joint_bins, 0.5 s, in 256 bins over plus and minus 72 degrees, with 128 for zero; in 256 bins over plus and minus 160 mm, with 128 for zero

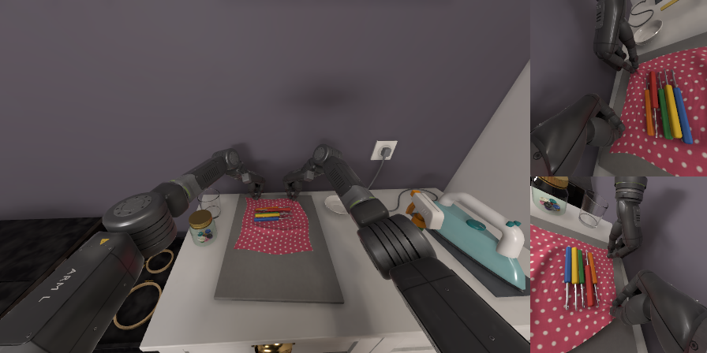R joints 84 2 -32 28 59 -76 -47, 705 -76 265, 0 0 -100, 52 86 0, 0, tips 15 36 125, 17 51 125, 7 45 63, -10 43 56, -22 42 51. L joints 93 7 -85 28 106 -59 -38, 714 66 249, 0 1 -100, -61 79 1, 0, tips 8 -44 123, 18 -48 124, 6 -45 65, -10 -42 58, -22 -41 52. Torso joints 223. Base. Camera 144 4 704, 85 4 -53, 4 -100 0

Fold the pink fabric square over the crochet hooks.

128 128 128 128 128 128 128 0 128 128 128 128 128 128 128 128 128 128 128 128 128 128 128 133 143 112 164 104 144 194 57 128 137 128 127 118 128 128 129 133 128 130 133 128 129 132 128 128 128 128
